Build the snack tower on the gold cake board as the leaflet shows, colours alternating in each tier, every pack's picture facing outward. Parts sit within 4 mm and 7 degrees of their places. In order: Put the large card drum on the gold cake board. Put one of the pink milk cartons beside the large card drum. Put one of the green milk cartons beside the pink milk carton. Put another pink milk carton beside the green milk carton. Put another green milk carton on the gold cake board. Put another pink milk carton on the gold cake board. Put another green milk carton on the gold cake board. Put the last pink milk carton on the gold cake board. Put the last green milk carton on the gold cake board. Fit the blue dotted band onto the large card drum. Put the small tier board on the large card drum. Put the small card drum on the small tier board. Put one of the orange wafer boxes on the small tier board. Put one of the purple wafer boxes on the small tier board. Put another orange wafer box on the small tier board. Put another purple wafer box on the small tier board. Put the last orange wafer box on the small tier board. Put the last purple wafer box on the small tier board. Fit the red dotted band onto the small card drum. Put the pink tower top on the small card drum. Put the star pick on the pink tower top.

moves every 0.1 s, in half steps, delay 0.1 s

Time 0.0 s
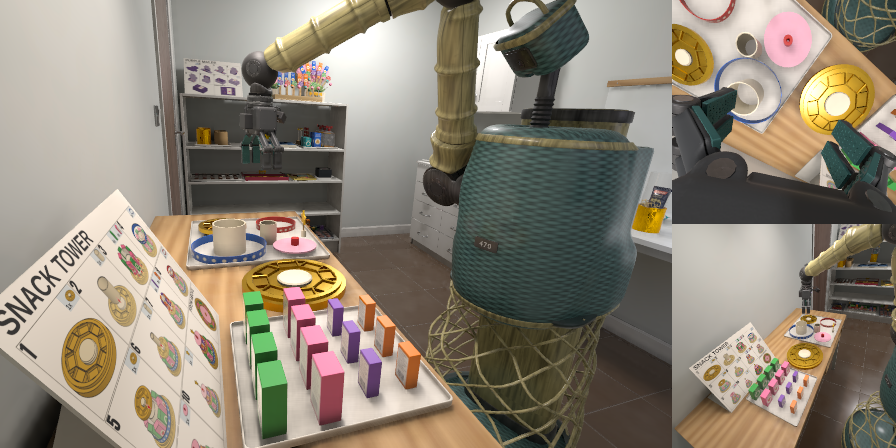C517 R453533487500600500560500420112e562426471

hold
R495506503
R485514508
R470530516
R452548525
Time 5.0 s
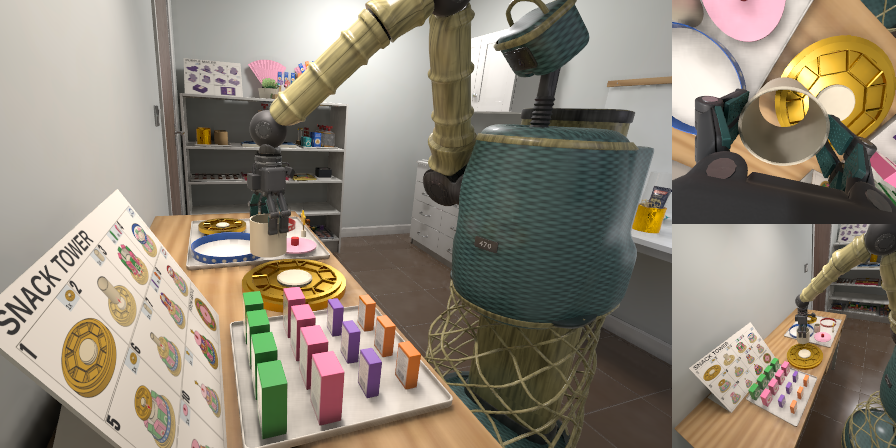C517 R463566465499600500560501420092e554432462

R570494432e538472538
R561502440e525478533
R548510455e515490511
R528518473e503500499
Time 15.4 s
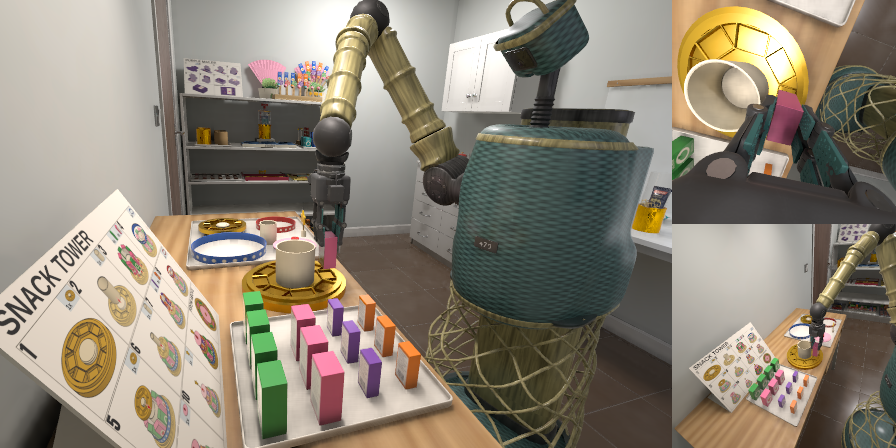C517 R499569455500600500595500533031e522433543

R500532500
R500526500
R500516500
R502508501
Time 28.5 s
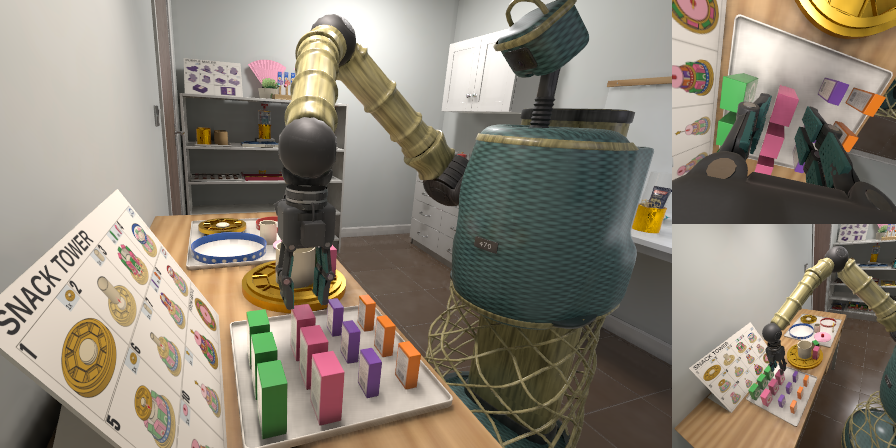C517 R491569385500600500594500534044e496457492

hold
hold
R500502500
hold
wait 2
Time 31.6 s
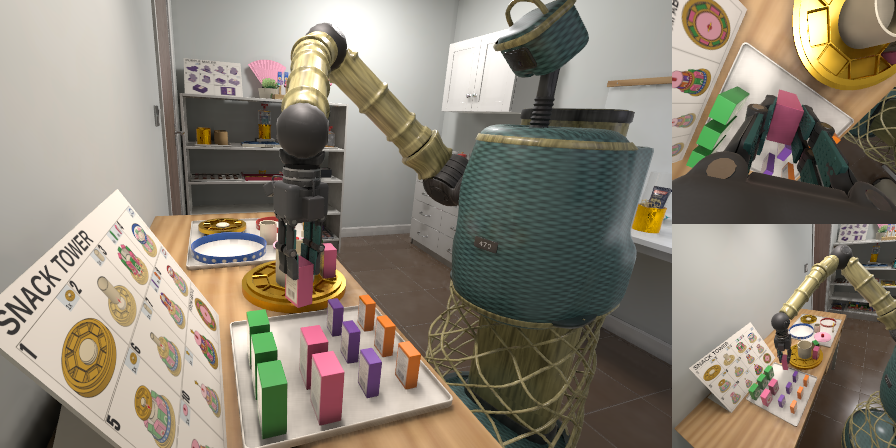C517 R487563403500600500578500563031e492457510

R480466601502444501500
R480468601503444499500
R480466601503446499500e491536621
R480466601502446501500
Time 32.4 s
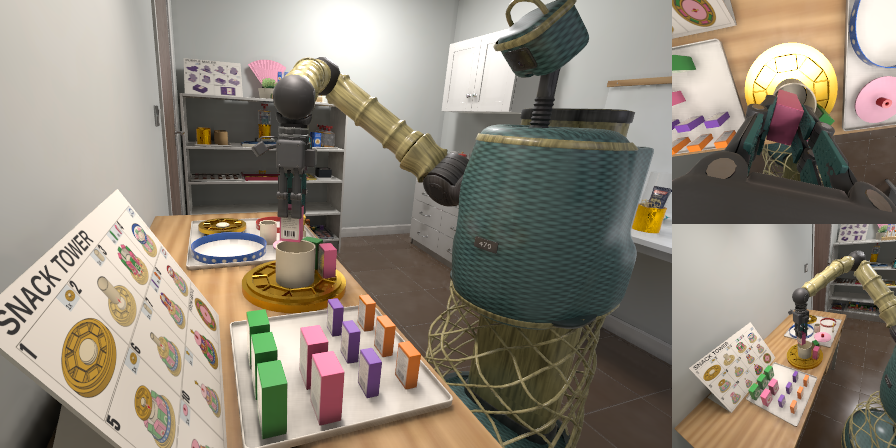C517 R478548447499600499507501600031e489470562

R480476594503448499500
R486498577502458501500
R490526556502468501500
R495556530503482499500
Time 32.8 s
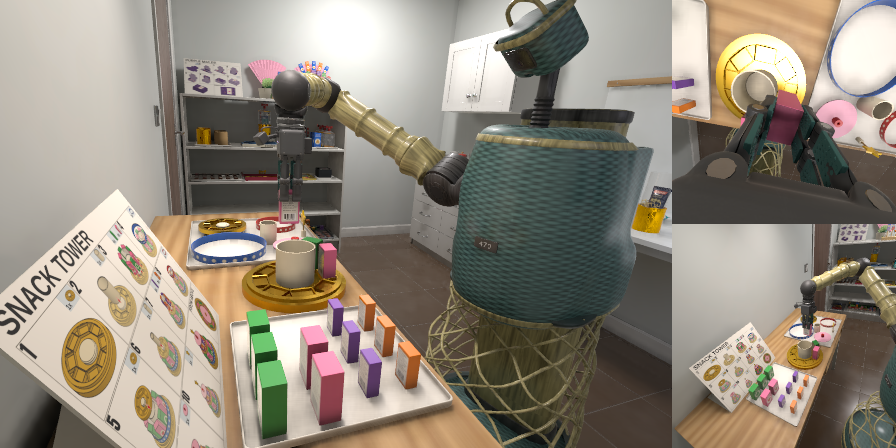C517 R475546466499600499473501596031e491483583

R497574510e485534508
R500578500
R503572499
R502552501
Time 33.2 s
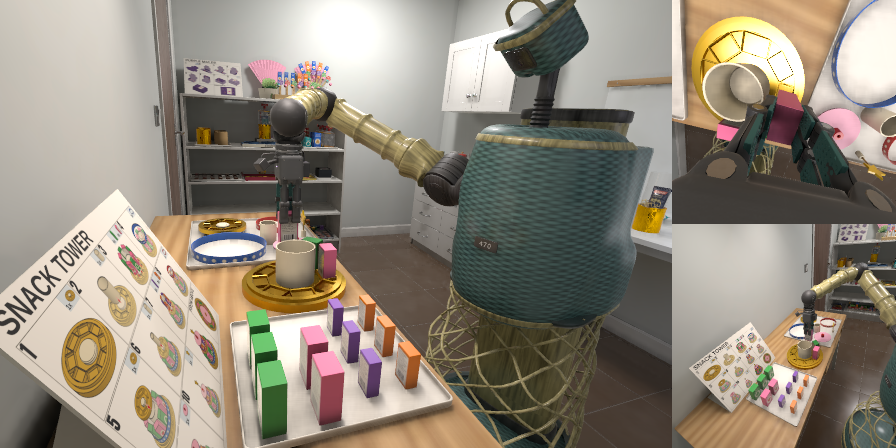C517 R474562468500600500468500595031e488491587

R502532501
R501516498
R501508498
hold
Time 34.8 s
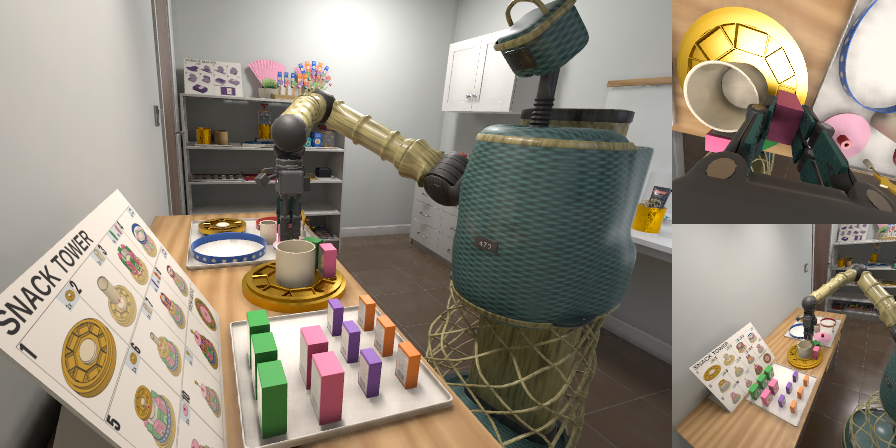C517 R474568468500600500468500595031e487492586

R501526498
R501530498
R500524500
R502516501
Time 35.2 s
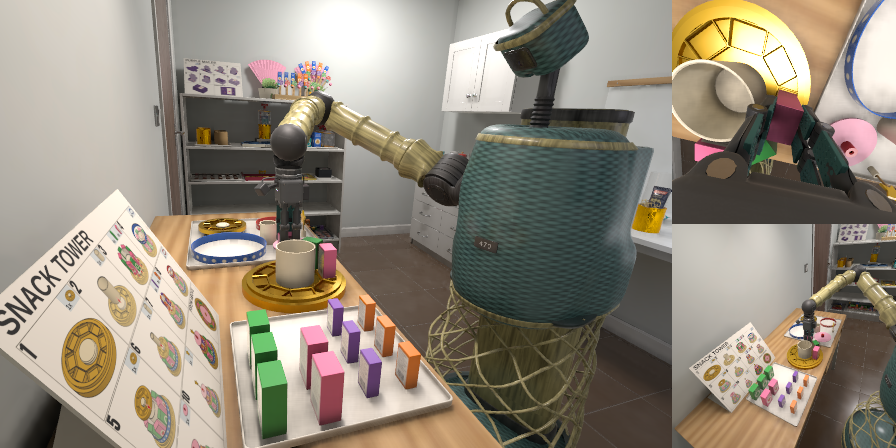C517 R474574468500600500467500594031e486494585

R503508499
hold
R500500500
hold
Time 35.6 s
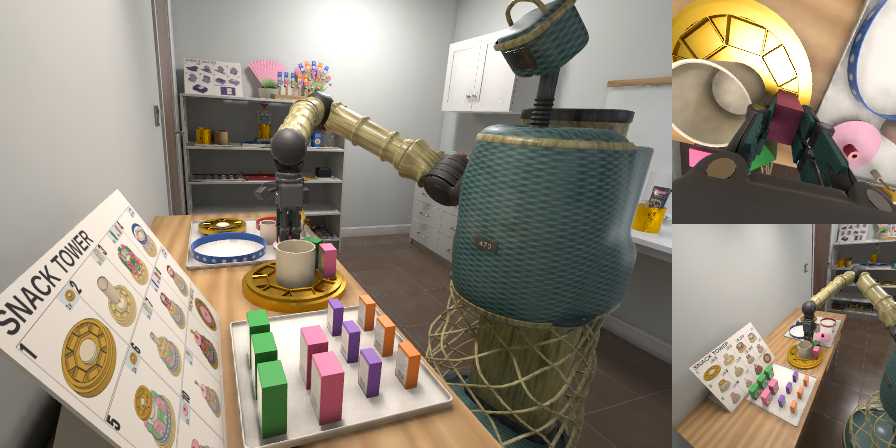C517 R474576468500600500467500594031e486494585

hold
hold
R503498499499500502503
Re499508504
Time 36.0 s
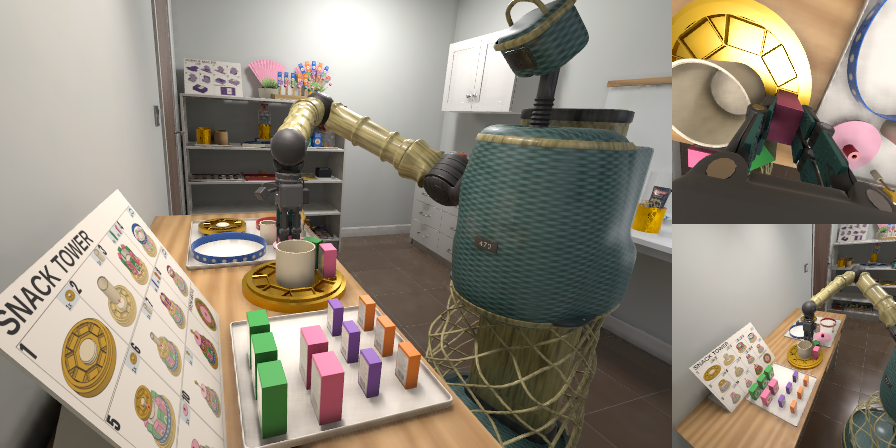C517 R474576468500600500467500594031e486494585

R501498498500500500500
R500488500
R501472498
R502452494500502500500
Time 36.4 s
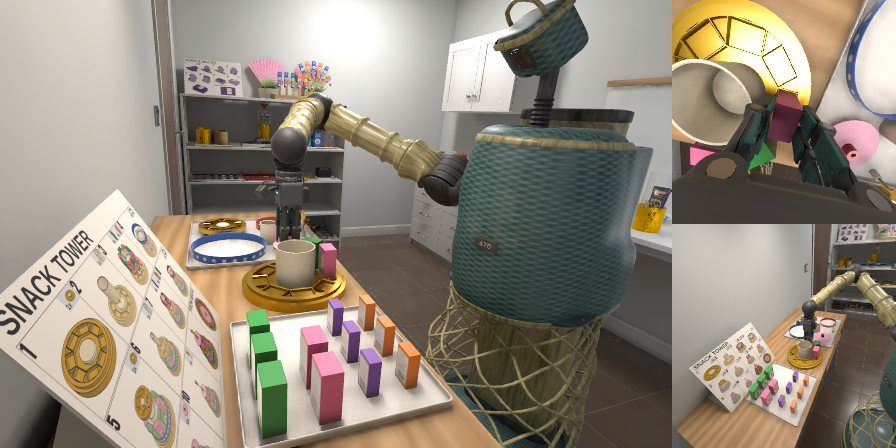C517 R474574468500600500467500594034e486495586

R500438485500508500500
R499442458500522500500
R500454429500534500503e490442427
R501476404500546500500e484438400
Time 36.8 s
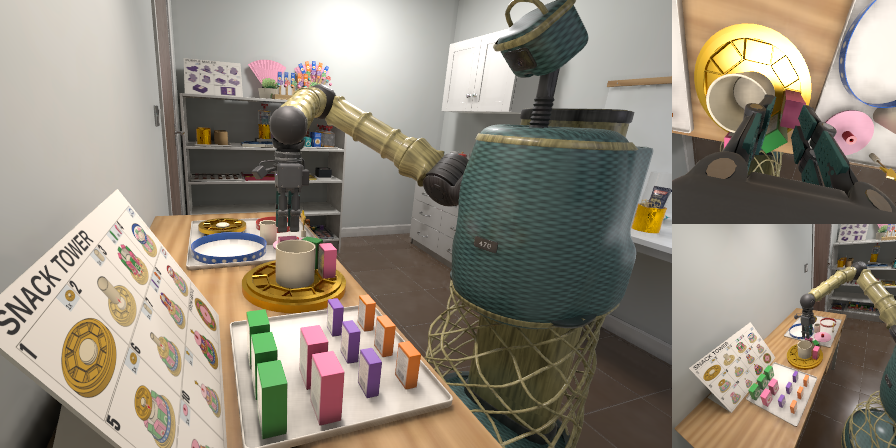C517 R474562462500600500478500598034e487488582

R500496395500552500503e484440388
R499504392500554500500e486446380
R499506391500556500500e490452381
R501506391498556499500e496458381
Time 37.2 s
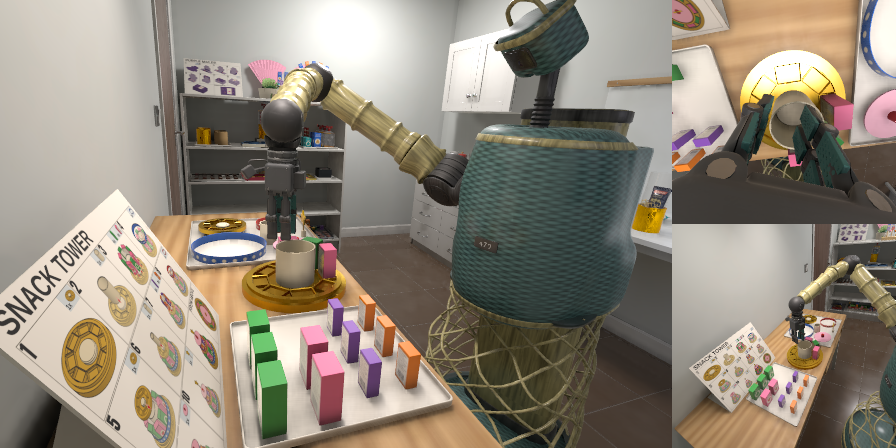C517 R474561439500600501517499599038e484475558

R499504391497556501503e501464385
R499504391499556502500e504470382
R499506391499556502500
R499506391497554501500
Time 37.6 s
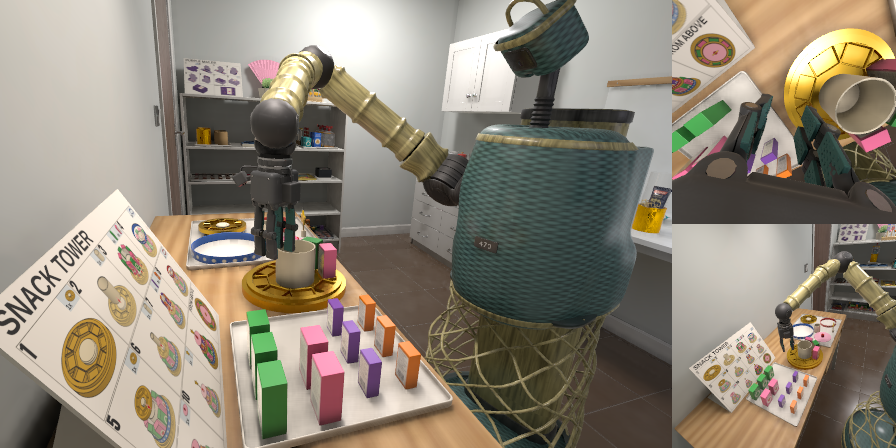C517 R474562416500600501556499583041e484467532

R499504392497554501503
R497506392498556499500e517492388
R496508394498554499500e518500390
R498512407499548502500e518504405
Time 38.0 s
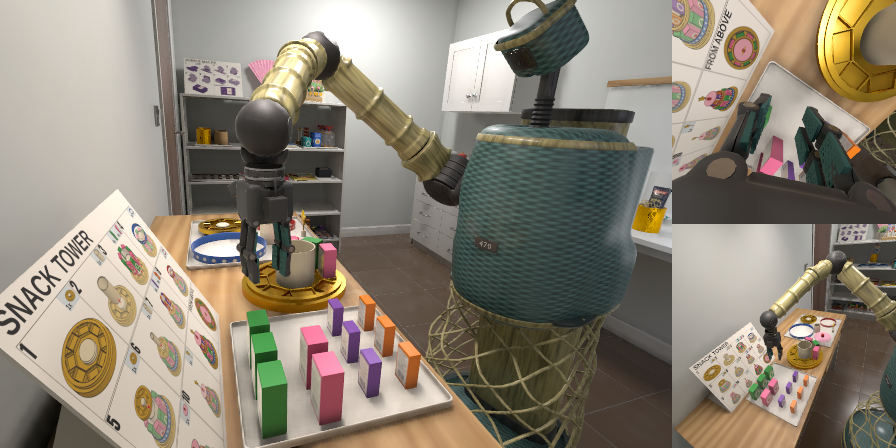C517 R473563392501600501585499553044e487463506

R499516426499538502500
R499520458497522501500
R499522485497508501500
R498516499
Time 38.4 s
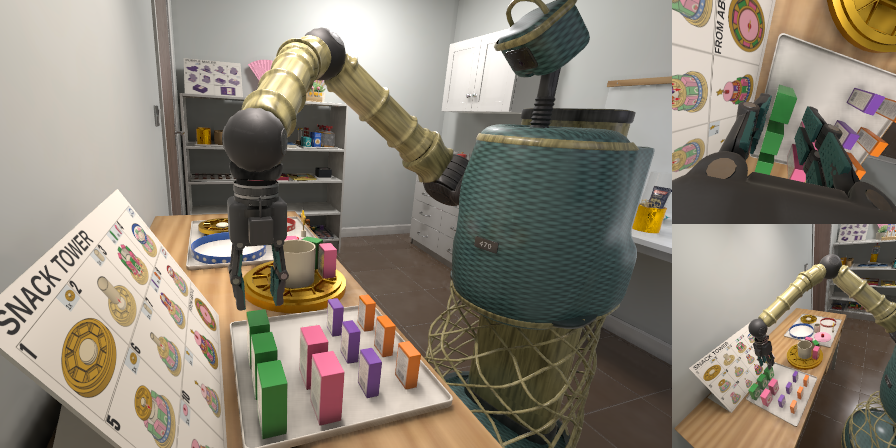C517 R473567378500600501595500532044e490465489

hold
R500504500
hold
hold
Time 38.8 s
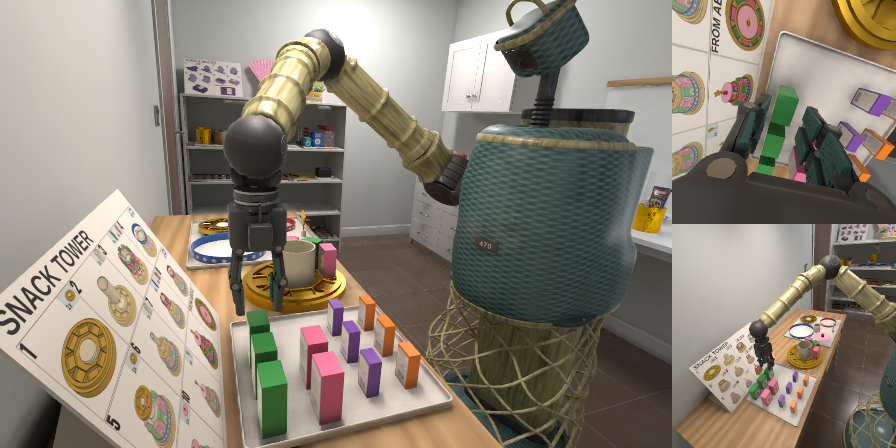C517 R473569378500600500595500532044e490465488

hold
R500508500
R499520502
R499536502
R500544500
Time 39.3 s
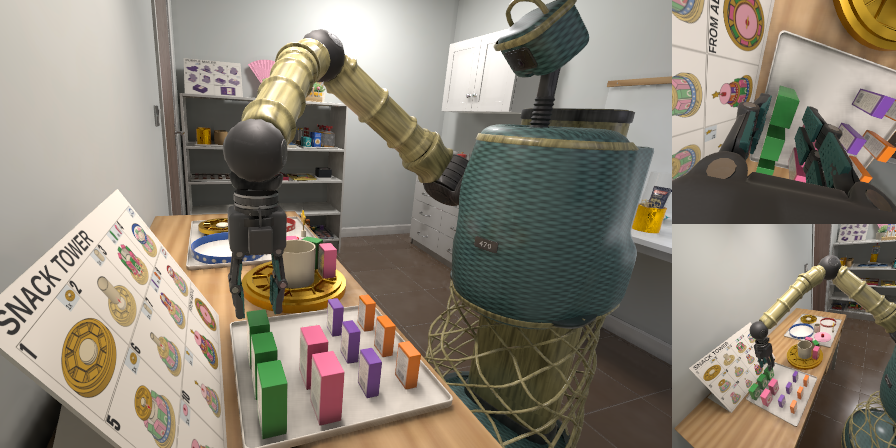C517 R473571379500600500595500532044e490466488

R500538500
R500524500
R500510500
R500504500
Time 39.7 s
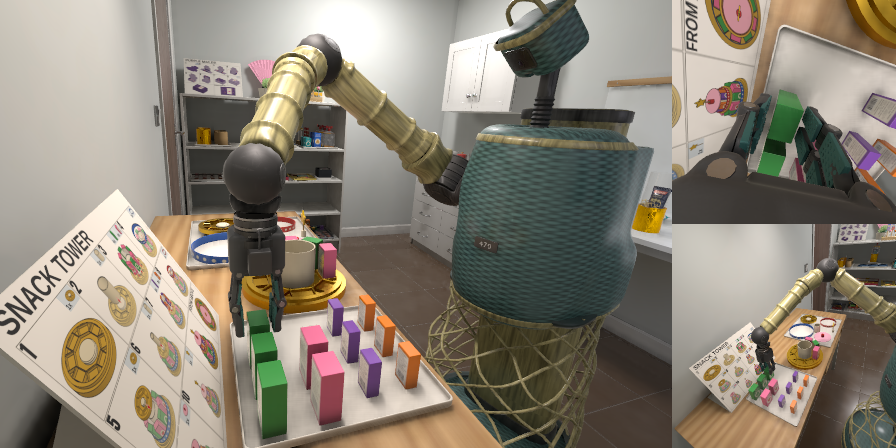C517 R473579379500600500595500532044e489469486

hold
R502500501500502500485
hold
hold
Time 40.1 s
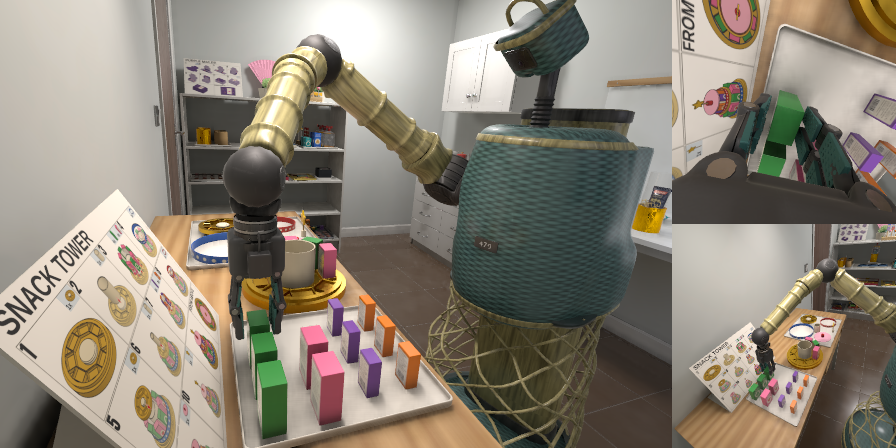C517 R473580379500600500595500532044e488469486

R501500498
hold
hold
hold
R500486500e498500506
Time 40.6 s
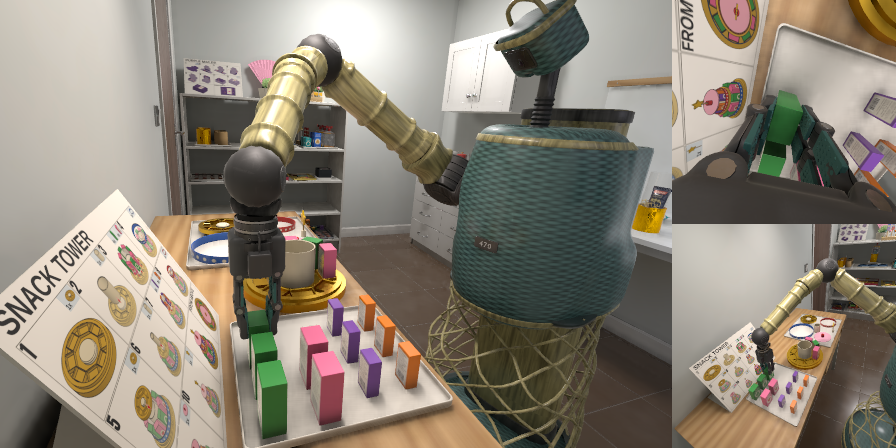C517 R473580379500600500595500531031e489469486

R499472502500498500500e500494513
R499452510500490500500e503486524
R498440525500480500500e500482540
R494444553500456500500e488488570
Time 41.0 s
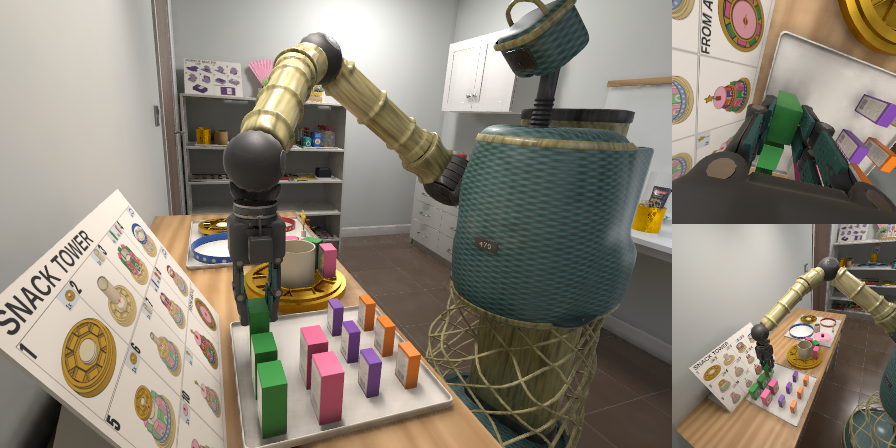C517 R473572380500600500593500536031e489467488

R489458579500432500500e476500595
R487470592500420500500e470512608
R488472597500416500500e470518612
R490474598502416501500e475524612
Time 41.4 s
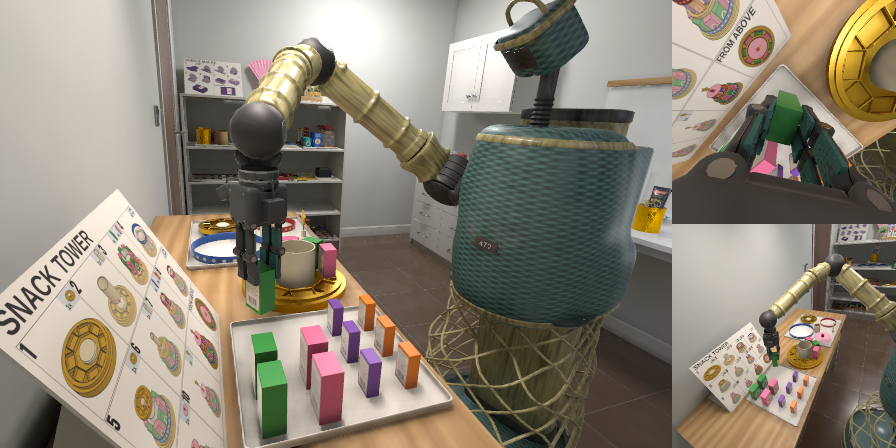C517 R470564397500600499564501577031e485467507

R488472597502418501500
R488474597503416499500
R488472595503416499500e489534608
R488474597503416499500e490540608
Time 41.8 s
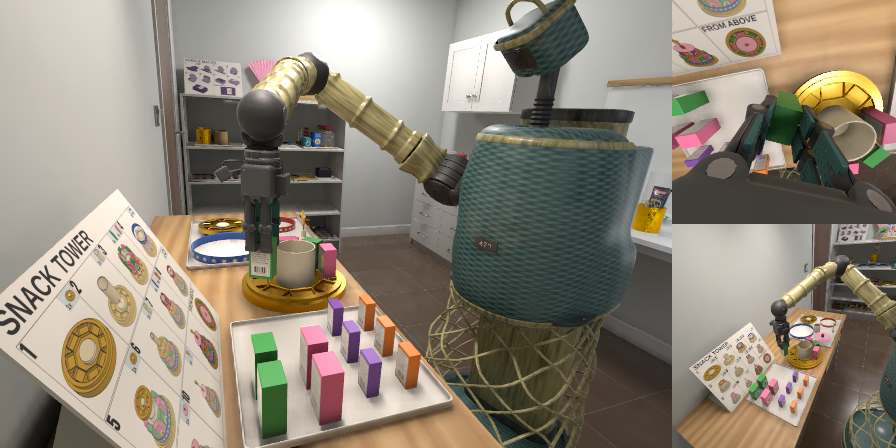C517 R468558418500600500506500600031e480472532

R488474597500418500500e497540606
R488474597500418500500e502542604
R490472596502416501500e506544601
R489478593503418499500e508546593
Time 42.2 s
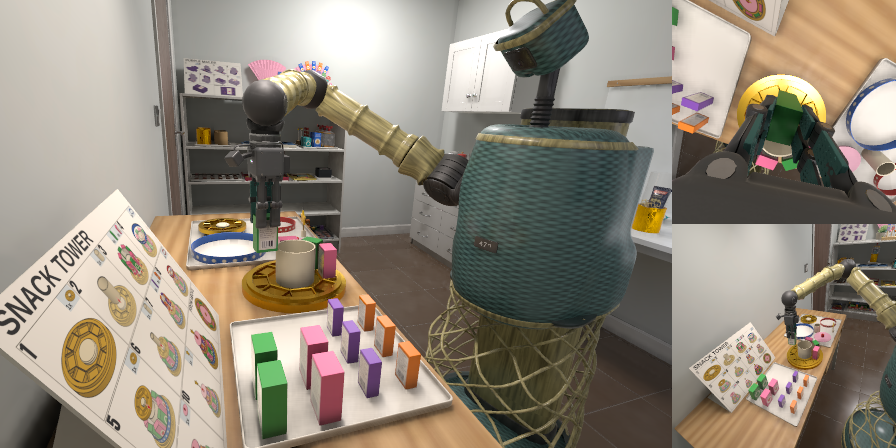C517 R465552439499600499447500585031e480481556

R488488589503422499500e510548585
R491516568502440501500
R494546544502462501500
R498568520503480499500
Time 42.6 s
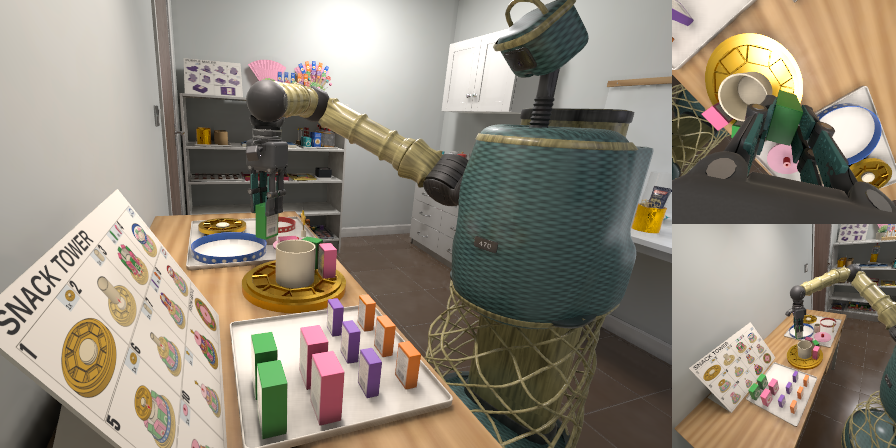C517 R463553456499600499412500548031e481491574

R500574506
R503556499
R503532499
R503514499e496512501
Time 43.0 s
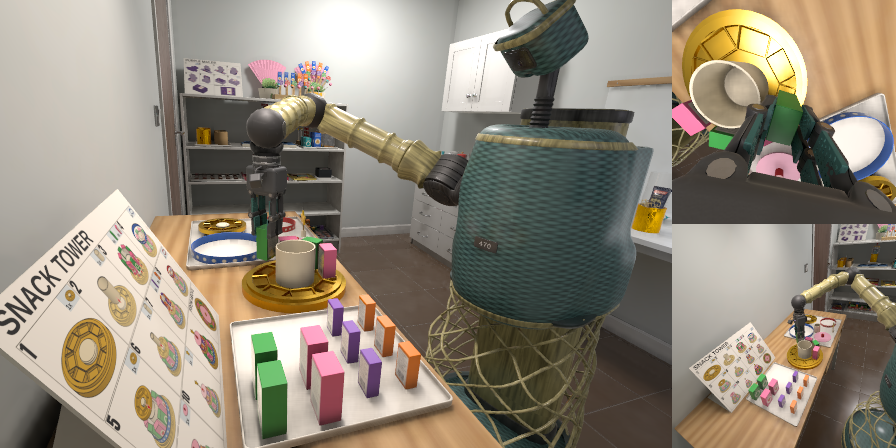C517 R462566458500600500410500543031e480496576

R500508500
R500504500
hold
hold
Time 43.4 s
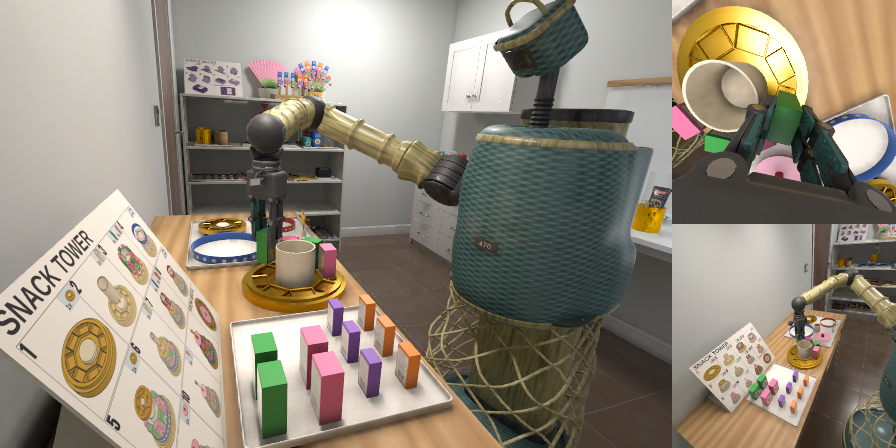C517 R462568458500600500410500543031e479498576

hold
R501506498
R501516498
R501526498
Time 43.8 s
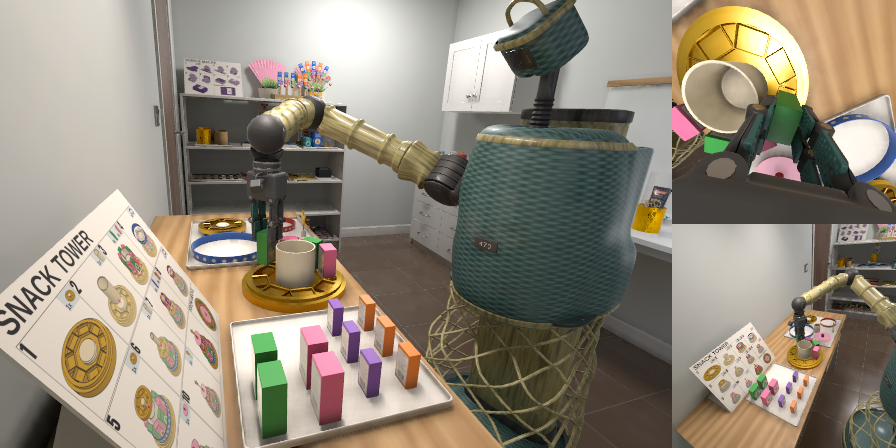C517 R463569458500600500410500544031e479498576

R501530498
R501524498
R501514498
R500508500
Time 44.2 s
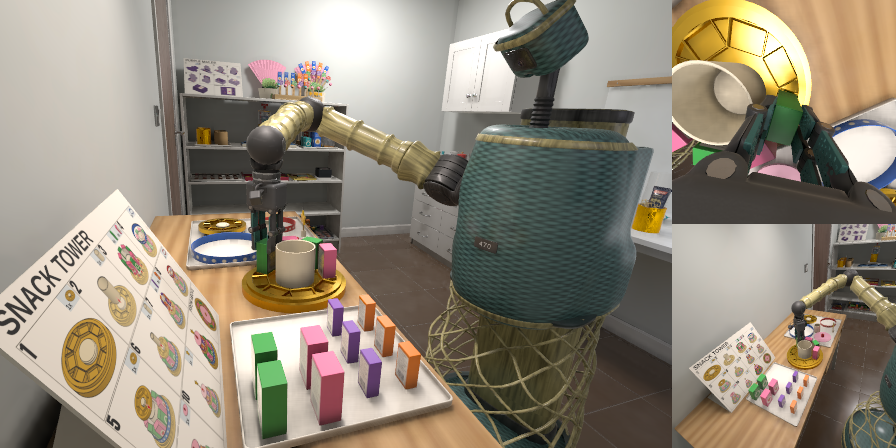C517 R462575457500600500410500543031e478499575

hold
R502500501500502500500
hold
hold
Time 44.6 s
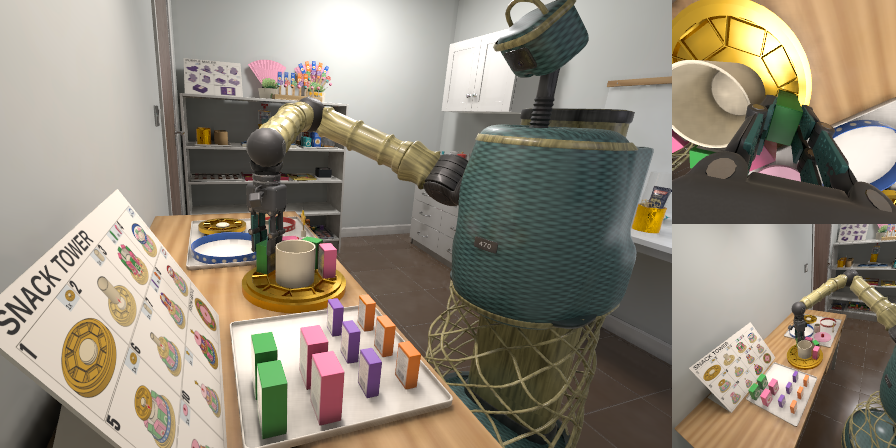C517 R462576458500600500410500544031e478500575

hold
R501500498500500500503
hold
R501498498
R500486500
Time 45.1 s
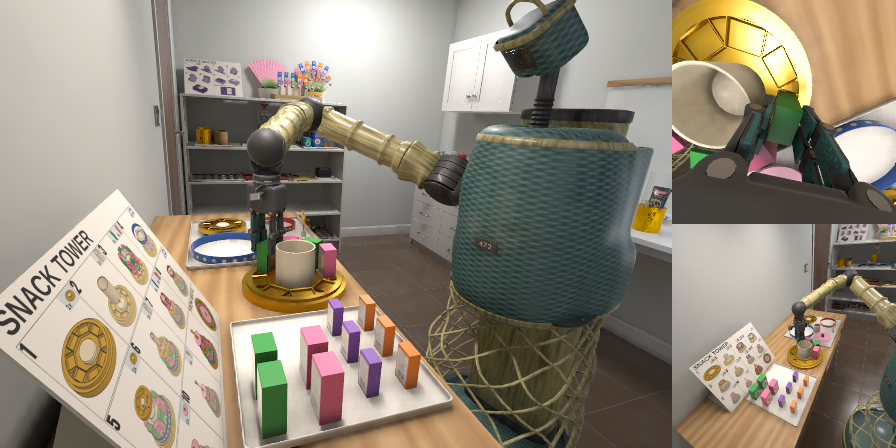C517 R462576457500600500410500544034e478500575

R500474500
R503456497500502500500
R506444489500506500500e504482495
R513442466500524500500e500468473
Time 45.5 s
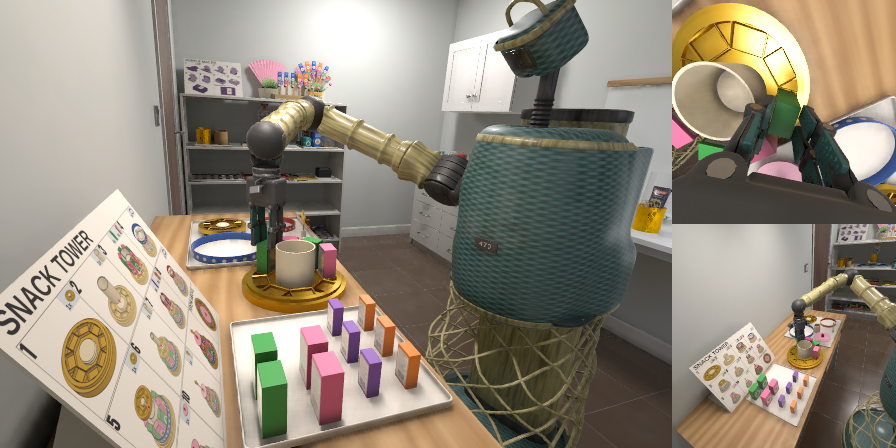C517 R462571457500600500411500545034e479498575

R523452442500544500503e497452444
R530472419500560500500e493446422
R536492407500570500504e491446405
R538504403500574500500e493448397
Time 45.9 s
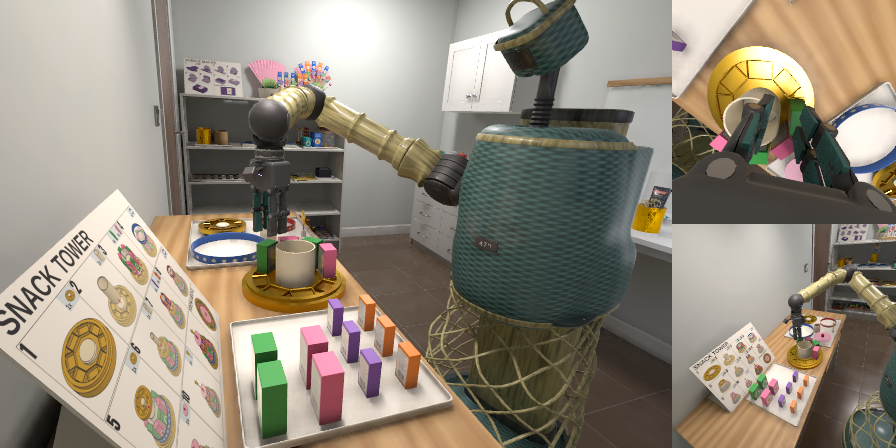C517 R467561446500600500428500569037e478488565

R538504401500574500500e498450394
R538504401500574500500e505454394
R538504403500574500500e509456394
R538504403497576501500e515456394
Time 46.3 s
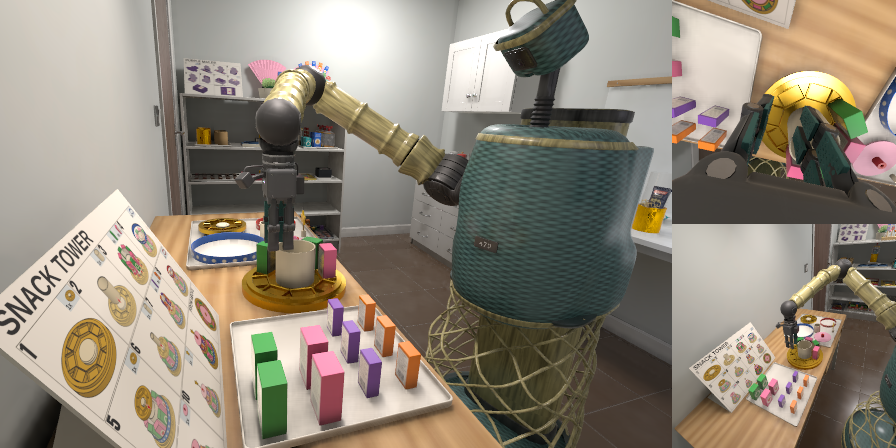C517 R475562425500600501475499597038e478477542

R536504400497576501504e520458393
R538504401498574499500e524462392
R538504403500574500505e530464392
R537504405499574502500e536468394
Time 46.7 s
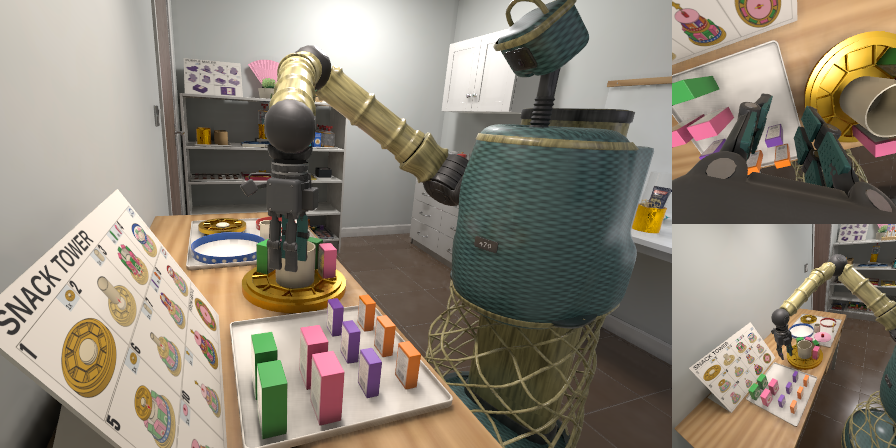C517 R483563403500600501531499595042e482468518

R538504403497574501500
R536504402497574501500
R534504408498572499500
R529510421498560499500e538490414
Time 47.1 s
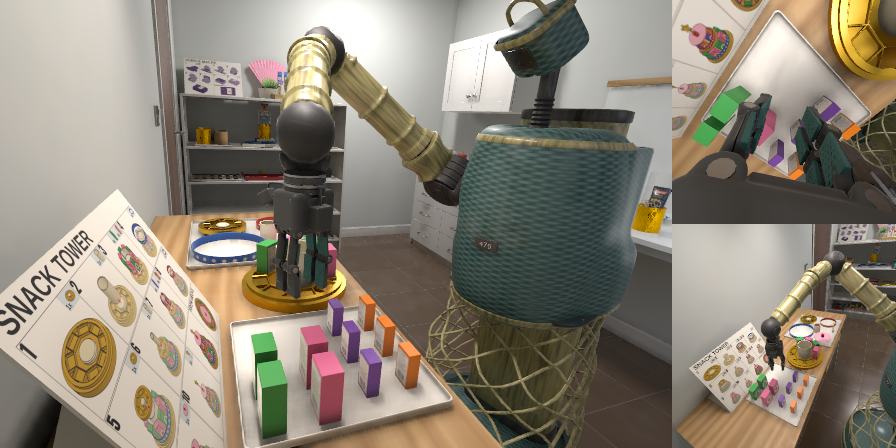C517 R491564382500600501577500564044e492461494

R524518438499546502500e528498431
R513522466499528502500e515504459
R504520487e504506482
R501514498498502499500e499504497
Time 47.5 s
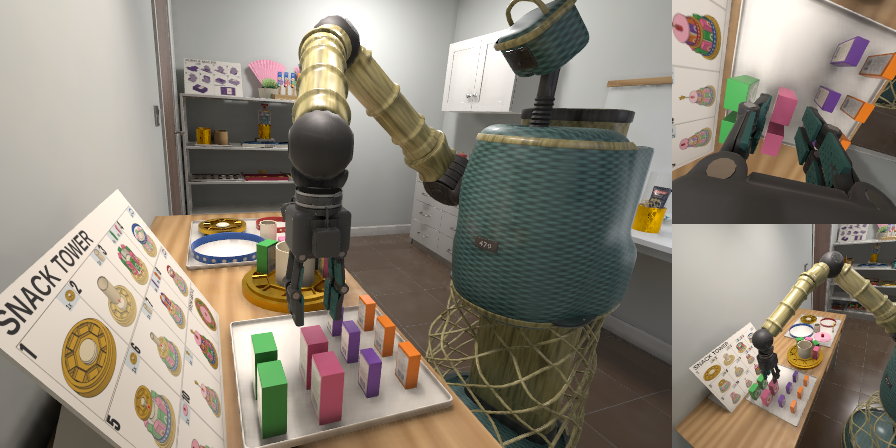C517 R496567369499600501594500533044e498460478

R500508500
hold
hold
hold
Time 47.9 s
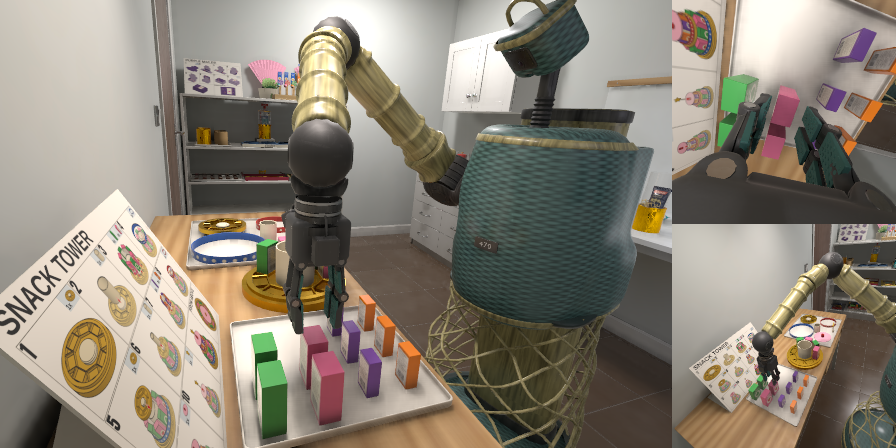C517 R496569368500600500595500532044e498461478

hold
hold
R502510501
R501520503
R499536502
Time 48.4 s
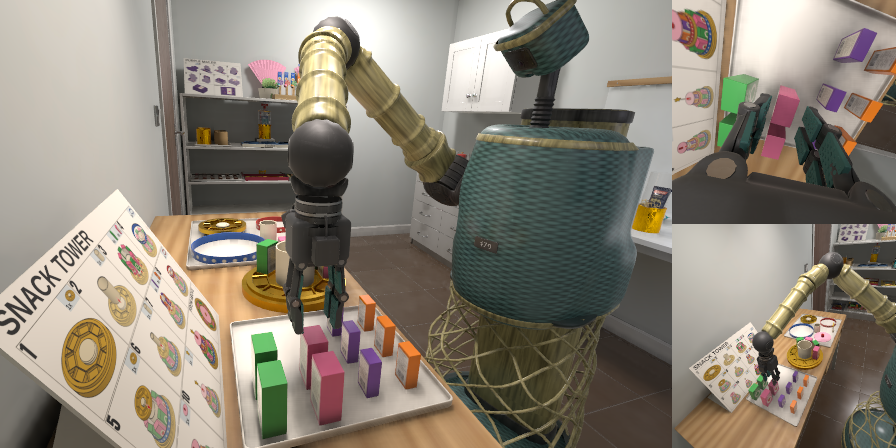C517 R496570369500600500595500532044e498461477

R500544500
R502538501
R502522501
R502510501
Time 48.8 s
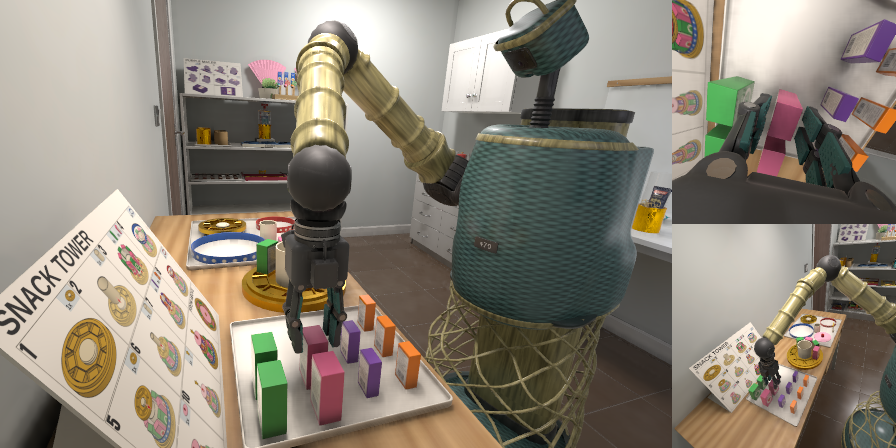C517 R496578369500600500595500532044e497464475

R500506500
hold
hold
R500498500500498500485
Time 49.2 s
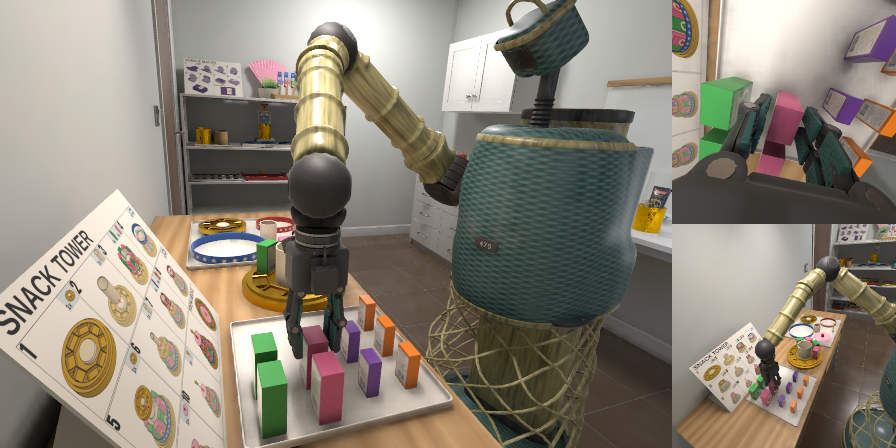C517 R496580369500600500595500532044e497464474

hold
R500500500500500500500
hold
hold
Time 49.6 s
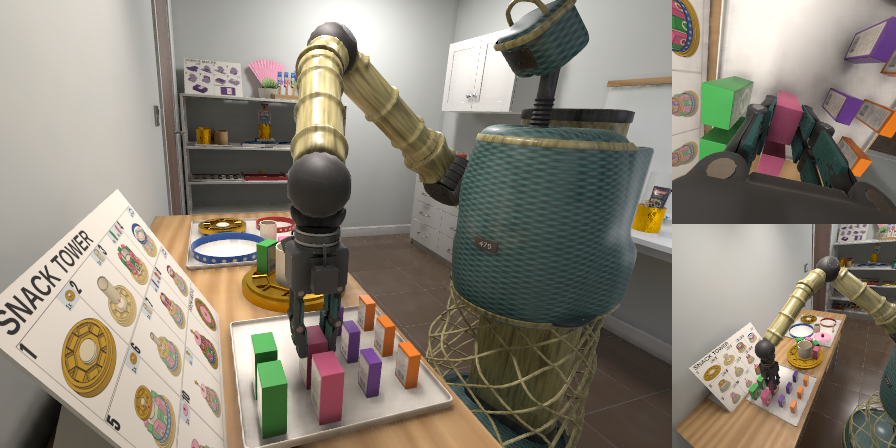C517 R496579369500600500594500533031e497465474

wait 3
R502502501
hold
hold
R500502500
hold
R500500500
R500490500
R499474502500502500500e498494512
R497454510500512500500
